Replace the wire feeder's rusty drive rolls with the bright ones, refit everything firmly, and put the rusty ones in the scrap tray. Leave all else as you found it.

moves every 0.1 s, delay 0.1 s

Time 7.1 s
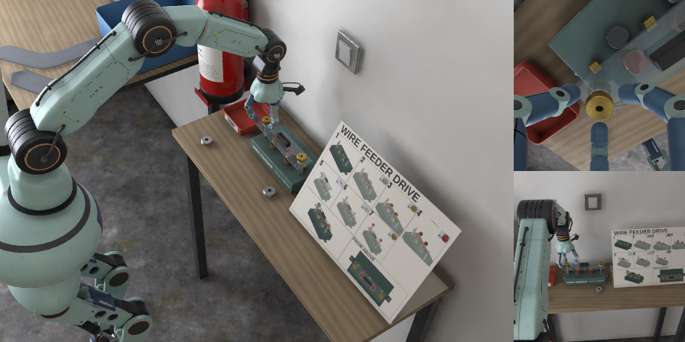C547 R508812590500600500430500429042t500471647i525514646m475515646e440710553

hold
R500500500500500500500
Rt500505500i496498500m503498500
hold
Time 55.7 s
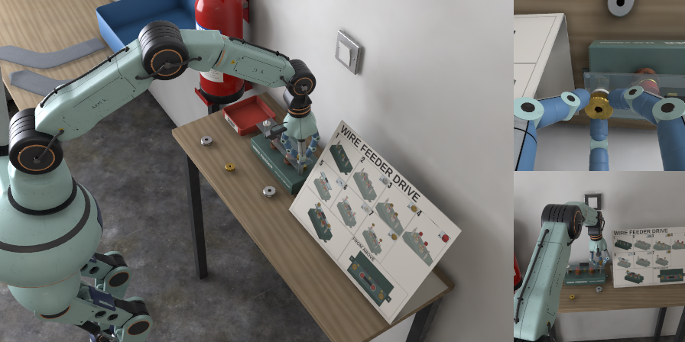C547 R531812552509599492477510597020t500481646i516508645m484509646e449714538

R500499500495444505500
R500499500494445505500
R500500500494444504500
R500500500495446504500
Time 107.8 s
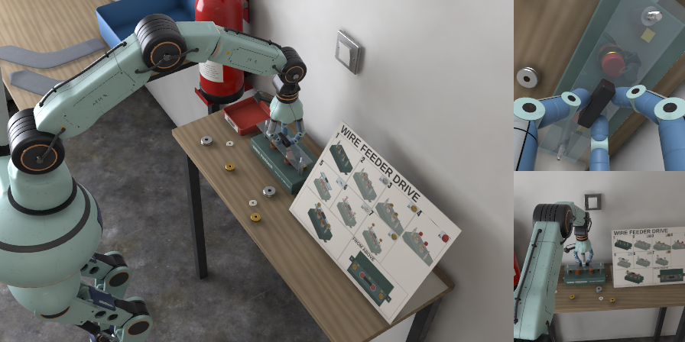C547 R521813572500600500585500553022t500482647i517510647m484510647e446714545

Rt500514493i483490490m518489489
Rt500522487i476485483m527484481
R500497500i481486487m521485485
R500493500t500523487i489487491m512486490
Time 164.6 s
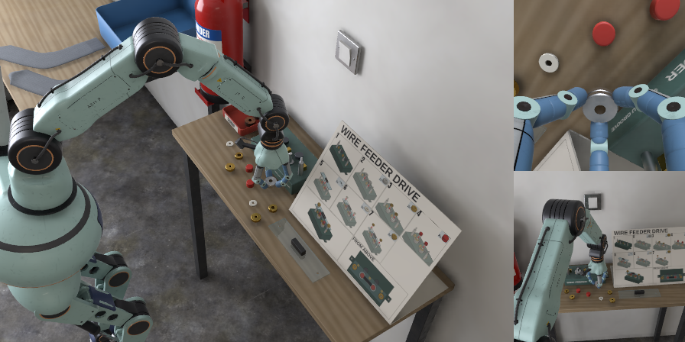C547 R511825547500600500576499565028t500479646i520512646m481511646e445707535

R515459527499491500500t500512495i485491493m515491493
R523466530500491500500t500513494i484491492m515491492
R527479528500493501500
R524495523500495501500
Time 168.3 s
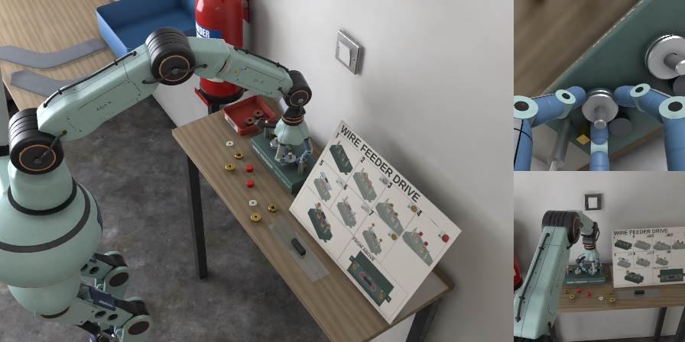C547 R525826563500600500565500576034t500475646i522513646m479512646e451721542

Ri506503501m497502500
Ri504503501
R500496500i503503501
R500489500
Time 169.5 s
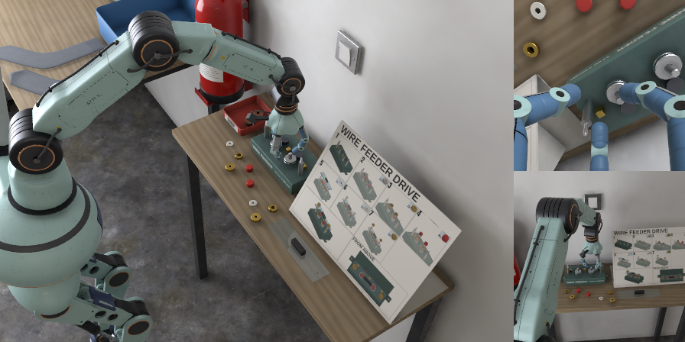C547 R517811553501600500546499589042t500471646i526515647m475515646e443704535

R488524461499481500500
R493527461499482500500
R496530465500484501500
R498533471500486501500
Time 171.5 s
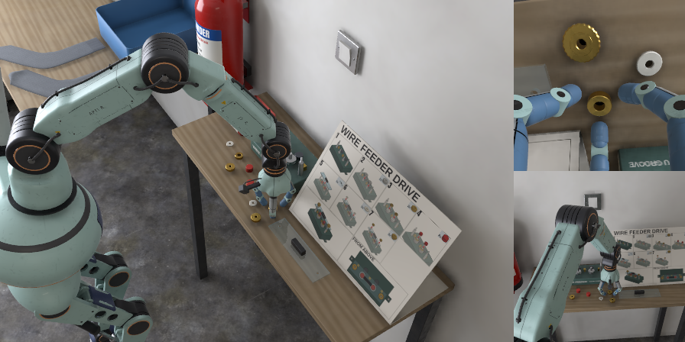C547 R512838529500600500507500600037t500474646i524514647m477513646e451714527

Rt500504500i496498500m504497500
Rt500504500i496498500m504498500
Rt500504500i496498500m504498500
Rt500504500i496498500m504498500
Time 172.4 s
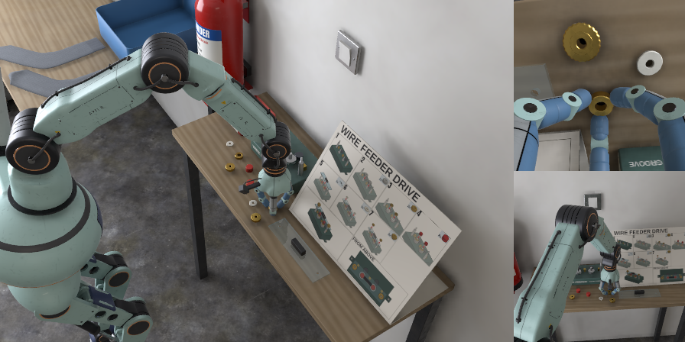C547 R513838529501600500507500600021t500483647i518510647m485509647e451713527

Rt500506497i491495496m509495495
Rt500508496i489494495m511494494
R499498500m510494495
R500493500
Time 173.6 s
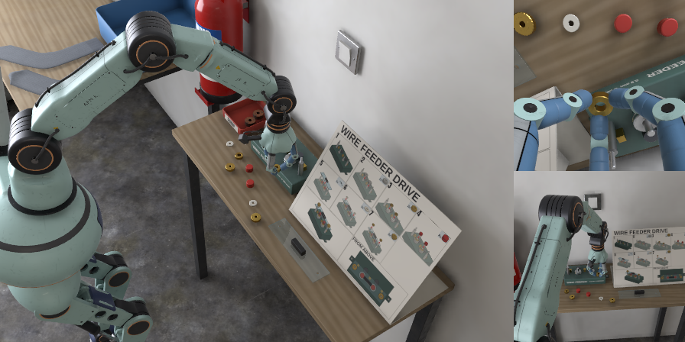C547 R517812553500600500550500587019t500483646i516509646m486508646e443705535

R521487535500517500500
R519499528500513500500
R513510517501508500500
R506515507501504500500
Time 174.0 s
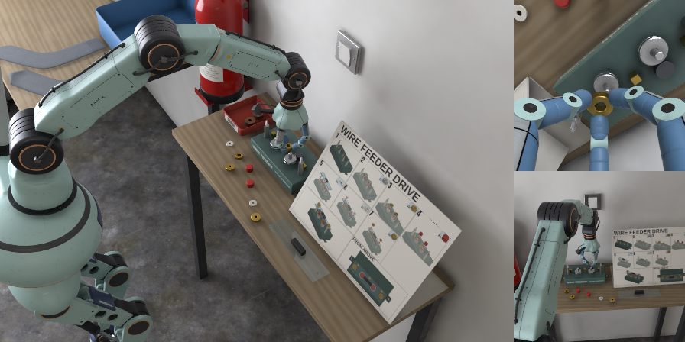C547 R524812563500600499563501578019t500483646i516509646m486508646e448714541

R502513502
hold
hold
R500500500
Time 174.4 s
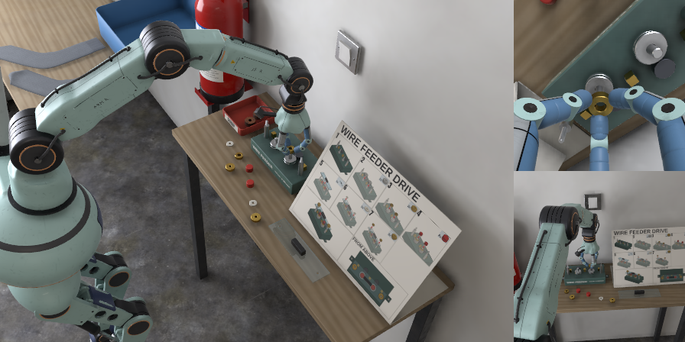C547 R525815563500600500564500577019t500483646i516509646m486508646e449716541

hold
R500501500
R500503499
R500505499
R500505499
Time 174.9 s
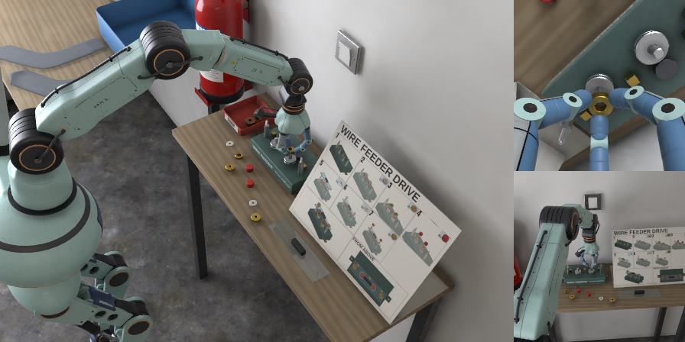C547 R525816563500600500564500577019t500483646i516509646m486508646e449716541

R500505500
R500504500
R500503500
Ri491494495
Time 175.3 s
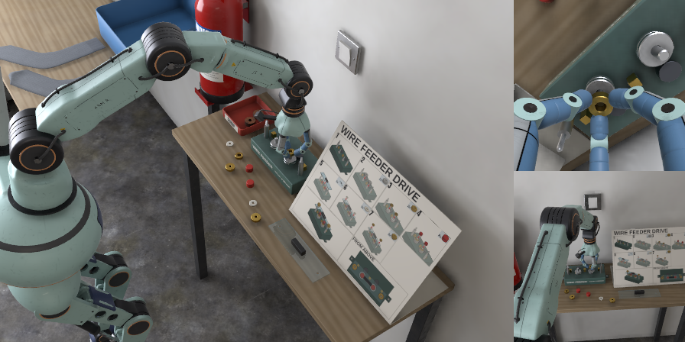C547 R525818563500600500564500577019t500483646i516509646m486508646e450717541

hold
R500500500
hold
R500502500
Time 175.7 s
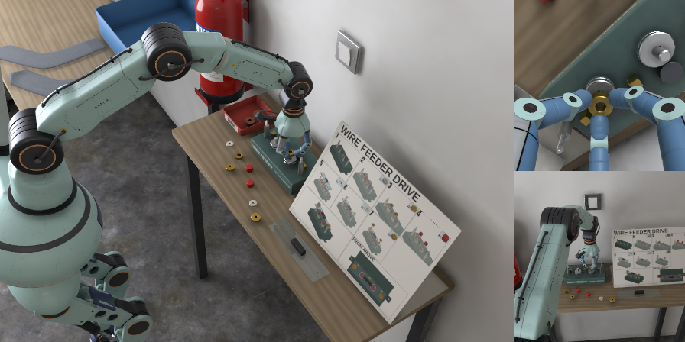C547 R525818563500600500564500577019t500483646i516509646m486508646e450717541

R500506500
R500508500
R500508500
R500507500
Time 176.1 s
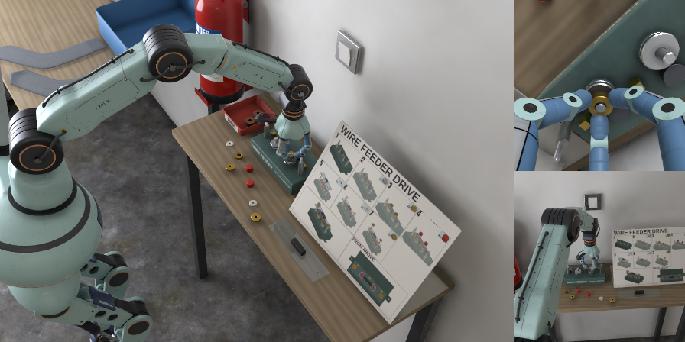C547 R525821563500600500564500577019t500483646i516509646m486508646e450719542

R500505500
hold
R500502500
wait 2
Rt500504498i495497498m505497498
Rt500499500i499500500m501500500
Rt500498500i502501500m498501500
Rt500496500i504502500m496502500
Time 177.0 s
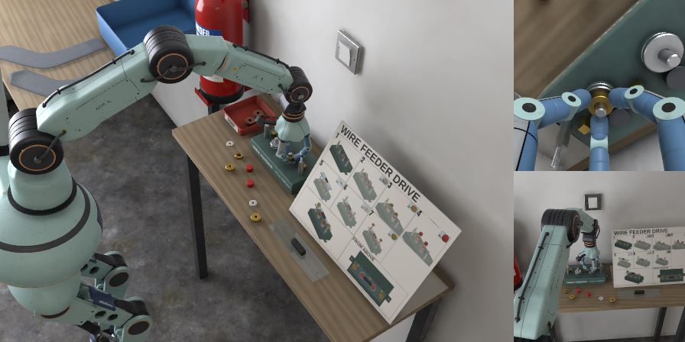C547 R525822563500600500564500577022t500481646i518510646m485508646e451719542

Rt500493500i506504500m493504500
Ri506504500m491505501
Ri502502501m490506502
R500500500m496502501
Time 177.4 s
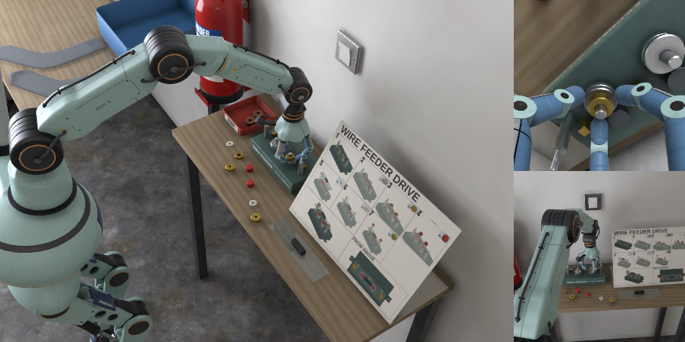C547 R525823563500600500564500577036t500475646i523513646m477513646e451719542

R500495500m500500501
R500487500
R497481500500502499500
R491479500500504500500
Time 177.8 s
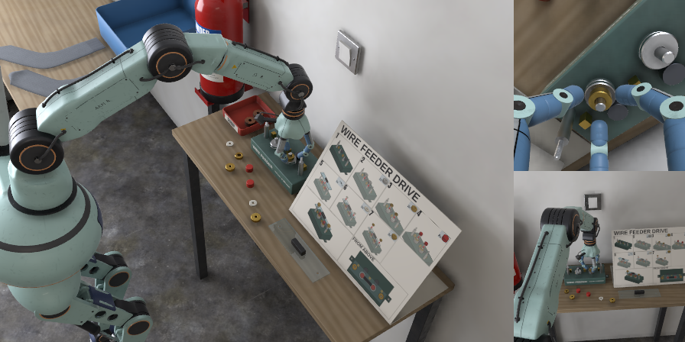C547 R524817563501600500566500576036t500475646i522513647m477513647e449716541

R480483501500508500500
R466495502500512500500
R456506506500517500500
R454513513500520501500
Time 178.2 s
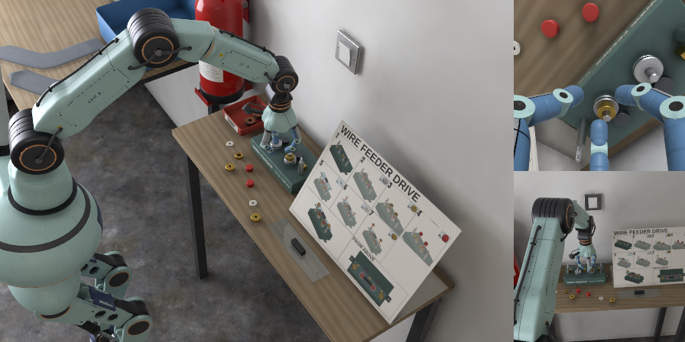C547 R511815564501600500577499564035t500475646i522513647m477513647e441705542

R456518521500522501500
R461520526500522500500
R465523528500520500500
R470528525500517501500
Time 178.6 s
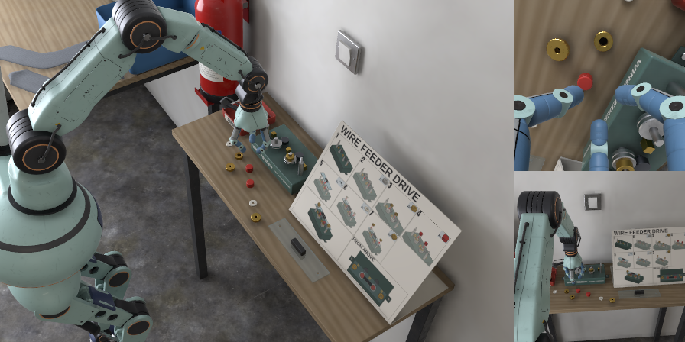C547 R494824575501600500593499536035t500475646i522513647m477513647e435701547

R479529518501512501500
R491523508501506500500
R497515502
R500506500500501500500
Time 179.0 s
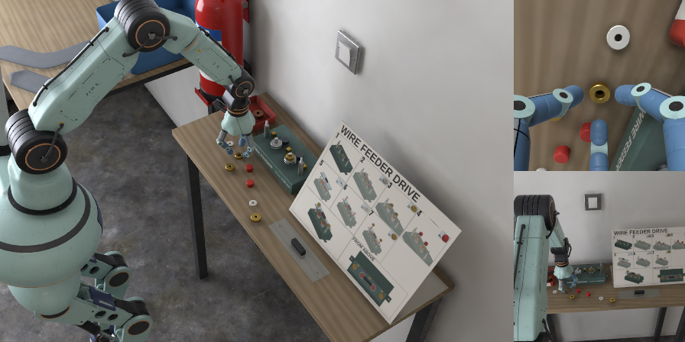C547 R488834579500600500597500525035t500475646i522513647m477513647e437706552

hold
hold
R500505500
R500511500
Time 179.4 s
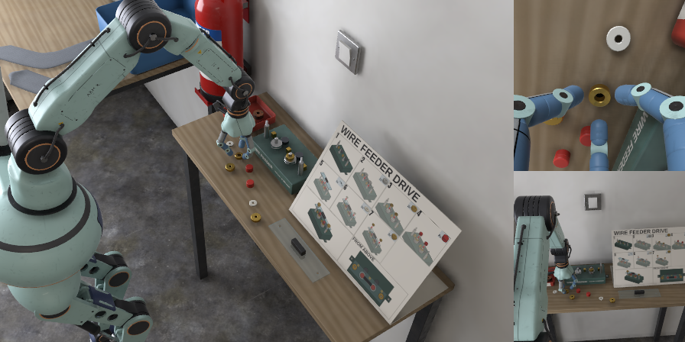C547 R488835579500600500597500524035t500475646i522513647m477513647e437706552

R500511500
R501508500
R500504500
hold
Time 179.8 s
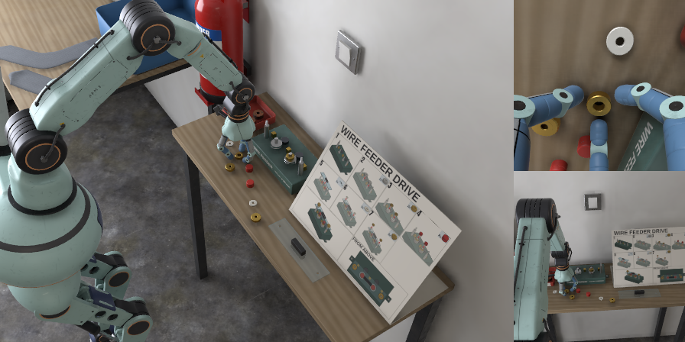C547 R488838579501600500597500524035t500475646i522513647m477513647e439708553

Rm500501500
Ri501501500
Rt500504500i496498500m505498499
Rm505498500
Rt500504500
Rt500504500i496498500m504498500
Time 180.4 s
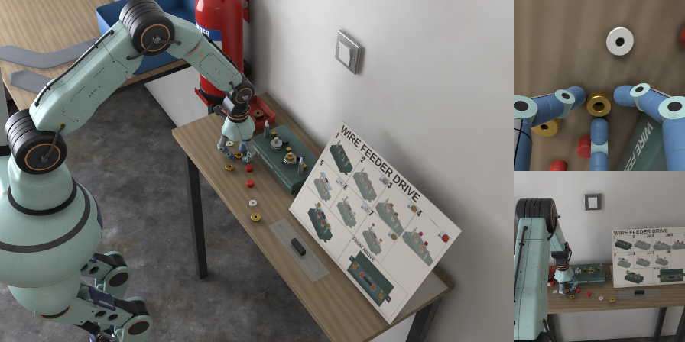C547 R488838580501600500597499524029t500478646i520512646m481511647e439708553

Rt500504500i496498500m504497500
Rt500504500i496498500m504497500
Rt500504500i496498500m504497500
Rt500499500i499499500m501499500
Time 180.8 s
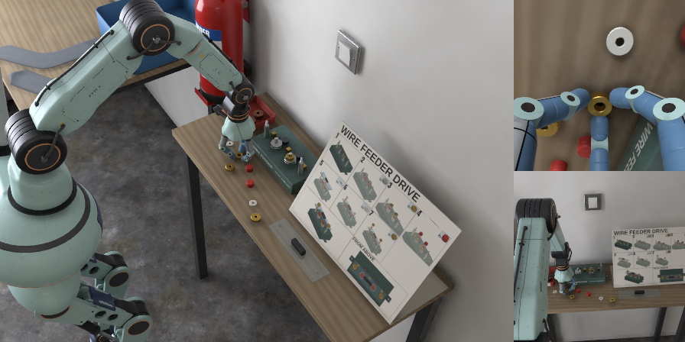C547 R488838579501600500597499524022t500482646i517510647m484509647e439708553

Rt500503498i495497497m505497497
Rt500506497i491495495m509494495
Rt500509496i489494494m511494494
R500497500
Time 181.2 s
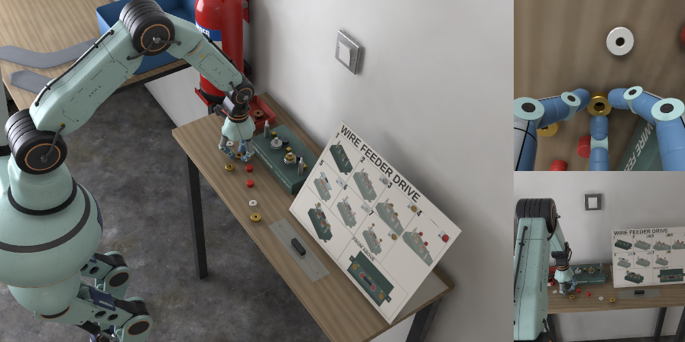C547 R488838579500600500597500524019t500482646i515509646m485508646e439708553

R501490500i491495496
R503479499
R507471496i491494496
R514464493
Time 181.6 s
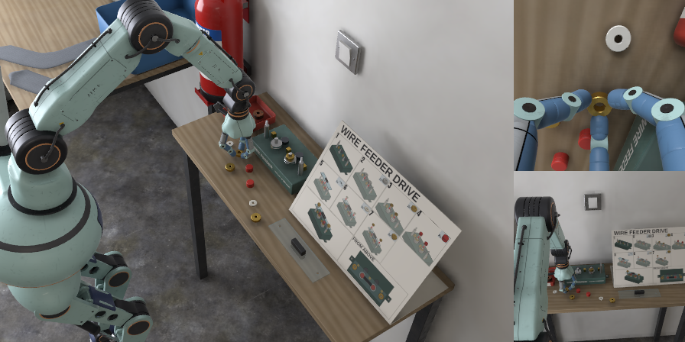C547 R489832579500600500597500524019t500483646i515509646m485509646e436704551

R522462491
R529463492
R534467495
R536474502
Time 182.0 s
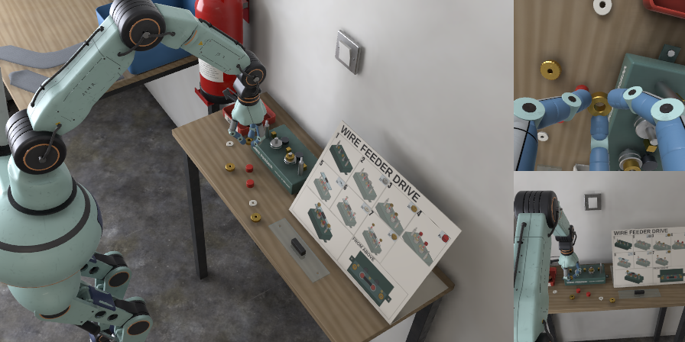C547 R499816576500600500597500524019t500483646i515509646m486509646e436701546

R536482507
R530495508
R521507506
R512513503
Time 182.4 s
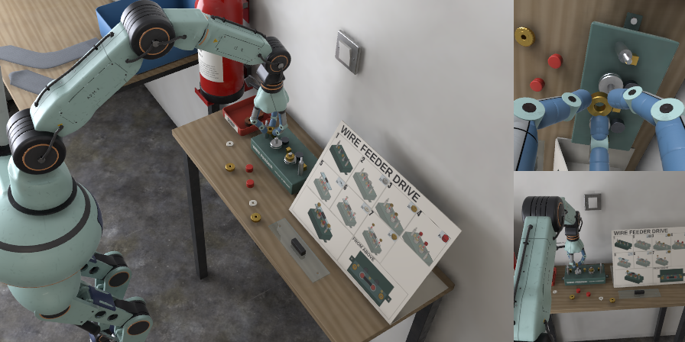C547 R513811578500600500597500524019t500483646i515509646m486509646e442710548

R504514501
R500509500
hold
R500500500
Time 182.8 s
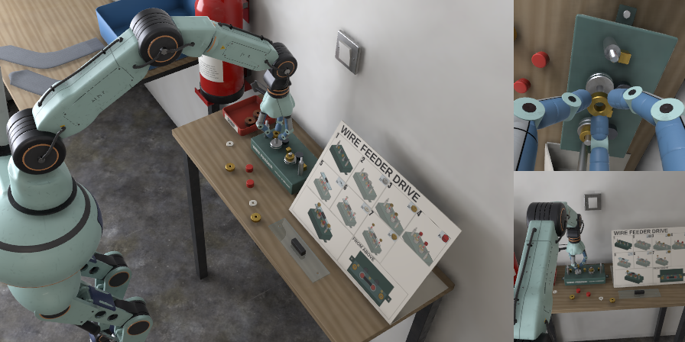C547 R515815579500600500597500524019t500483646i515509646m486509646e444712548

hold
hold
R500502500
R500504499
R500505499
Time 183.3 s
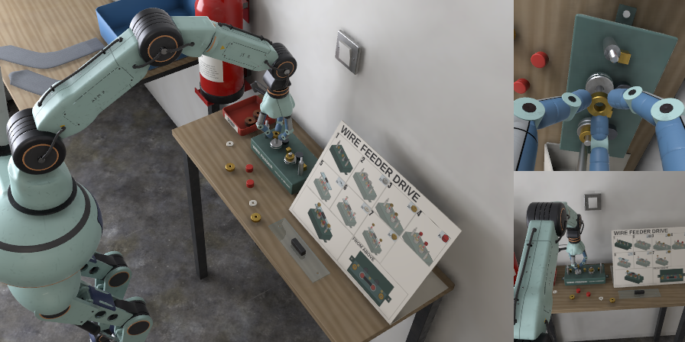C547 R515816579500600500597500524019t500483646i515509646m486509646e444713548

R500505500i490494495m509494495
R500504500
R500504500
hold
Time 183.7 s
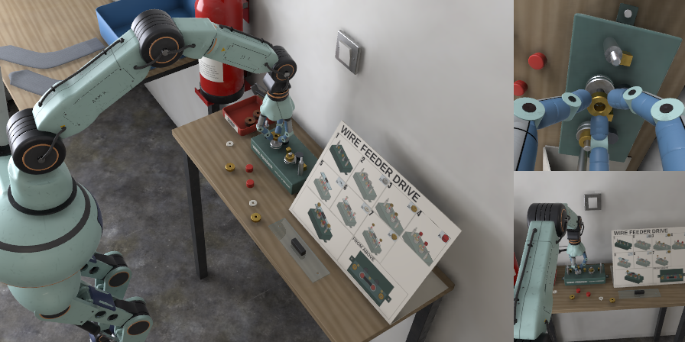C547 R515818578500600500597500524019t500483646i515509646m485508646e445713549

R500501500
hold
hold
R500504500
R500508500
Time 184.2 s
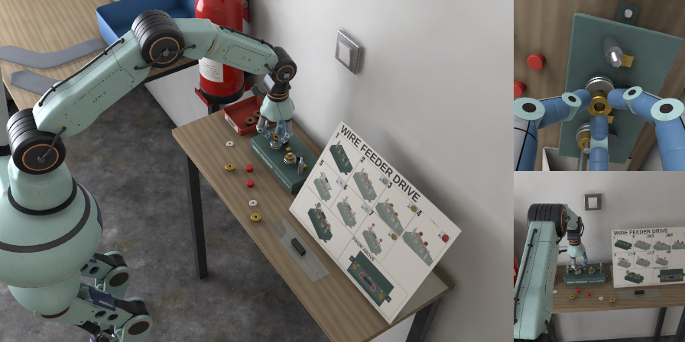C547 R515818578500600500597500524019t500483646i515509646m485508646e445714549

R500509500
R500507500
R500505500
R500504500
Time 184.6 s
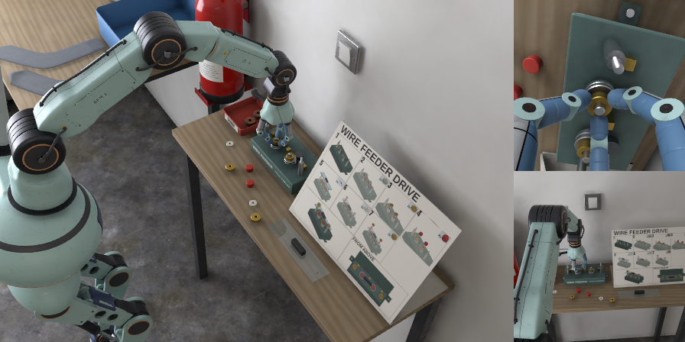C547 R515822578500600500597500524019t500483646i515509646m485508646e446715549

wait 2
Rt500504499i495497498m505497498
Rt500501500i499500500m501500500
Rt500498500i502501500m498501500
Rt500496499i504502500m496502500
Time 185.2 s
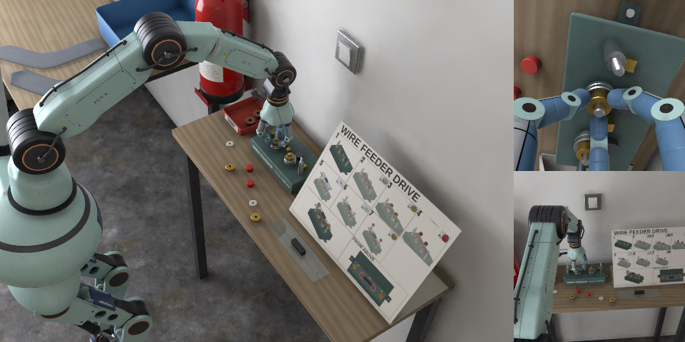C547 R515822578500600500597500524021t500481646i516509646m484509646e446715549

Rt500493500i506504500m494504500
Rt500493500i508505501m494504500
Rt500496501i509505502
Ri503502501
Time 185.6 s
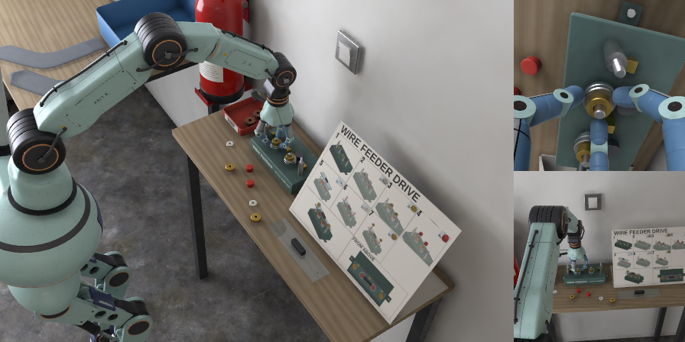C547 R515823578500600500597500524036t500474646i523513646m478512646e446716549

R500496500
R500489500i499499500
R498483499
R495480497500498500500
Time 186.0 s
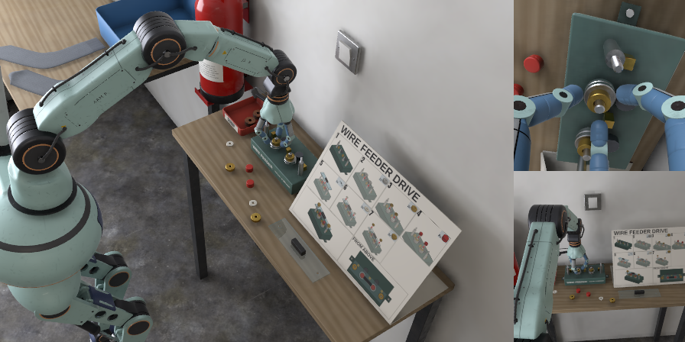C547 R515819578500600500597500524037t500474647i523513646m477513646e445713549

R487486492500496500500
R477495485500495500500
R470507481500493501500
R466518479500491501500
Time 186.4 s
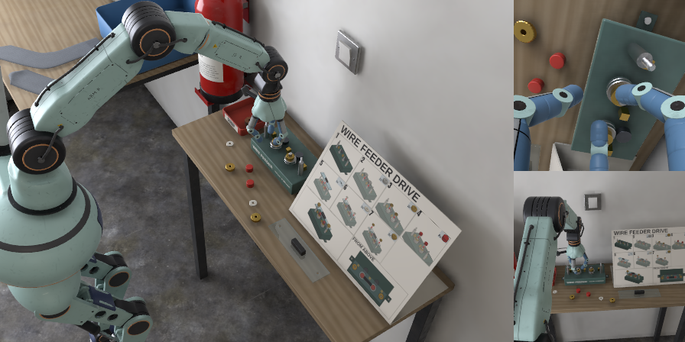C547 R506816573500600500595500532037t500474647i523513646m477513646e439704545

R471526482500490500500
R479532487500492500500
R488531492500494501500
R495524497
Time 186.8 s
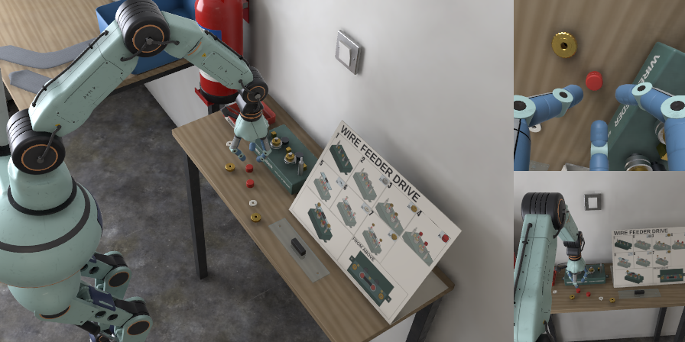C547 R496829567500600500590500543037t500474647i523513646m477513646e439704544

R499514499500499500500
R500505500
hold
hold
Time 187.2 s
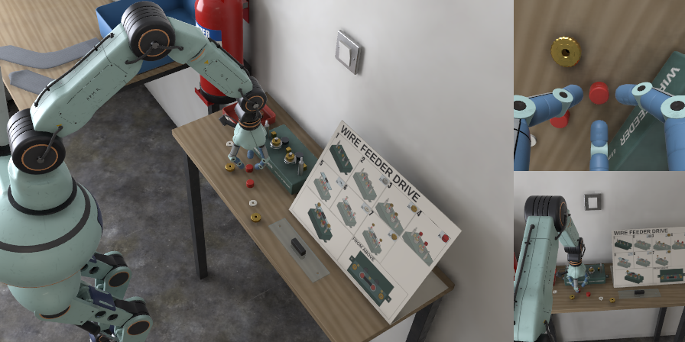C547 R496832566500600500590500544037t500474647i523513646m477513646e440706545

R499507501
R499513501
R500513500
R500509500
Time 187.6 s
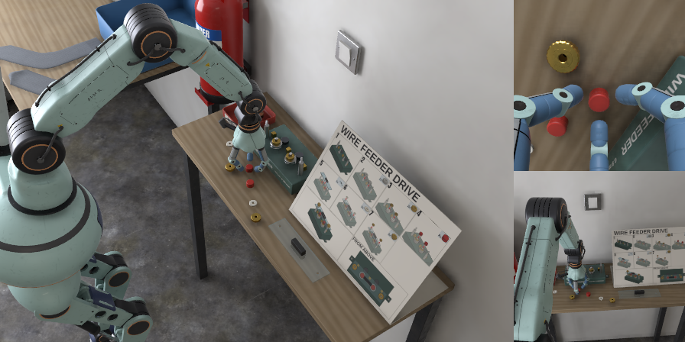C547 R496837566500600500590500544037t500474647i523513646m477513646e442708546

R500505500
hold
R500500500
hold
Rt500506500i496498501m503498501
Ri496498501
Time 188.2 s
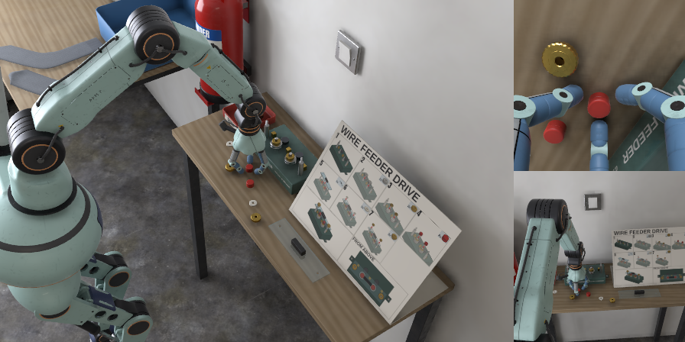C547 R496838566500600500590500544035t500475647i522513647m478513646e443709546

Rt500506500i495498500m504498500
Rt500506500i494497500m505497500
Rt500506500i494497500m505497500
Rt500506500i495497500m505497500
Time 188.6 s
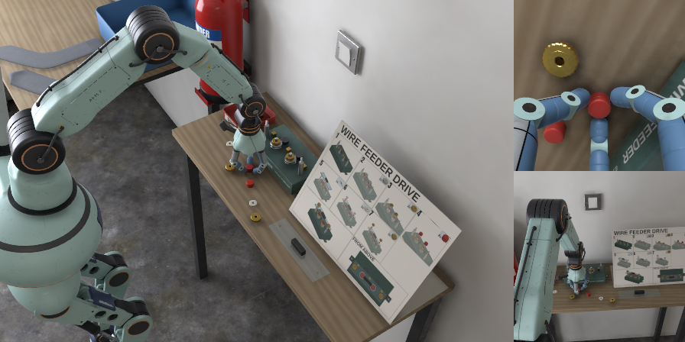C547 R496838566500600500590500544021t500483647i516510647m483510647e443709546

Rt500506500i494497500m505497500
Rt500504498i494496497m506497497
Rt500509495i487492492m513493493
Rt500514491i480488487m519489488
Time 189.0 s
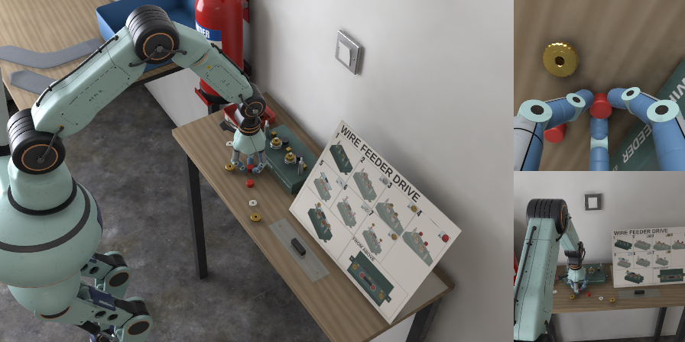C547 R496838566500600500590500544017t500485647i514508647m484509647e442709546

R500499500t500515491i480489487m519489488
R500495500i481489488
R501489501t500514493
R505478503499502500500
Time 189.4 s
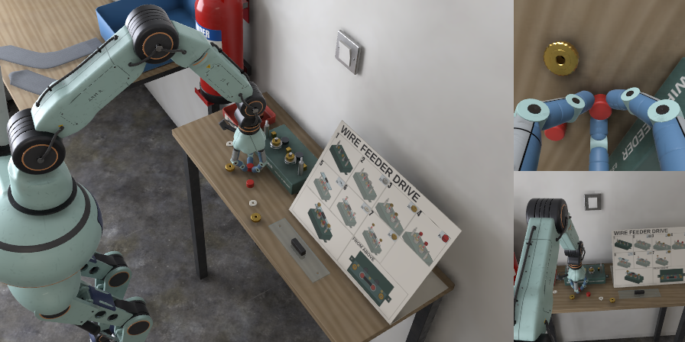C547 R496835567500600500590500544016t500486646i514508647m485508647e442707546

R510469506499505500500
R518464512500507500500
R525464516500509500500
R529465518500510500500
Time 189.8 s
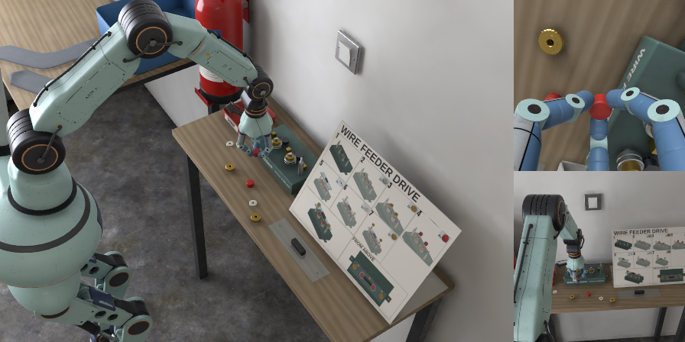C547 R503821571500600500594500535016t500486646i514508647m485508646e439705546

R529470518500509500500
R525481515500506500500
R520494511500504500500
R511506507
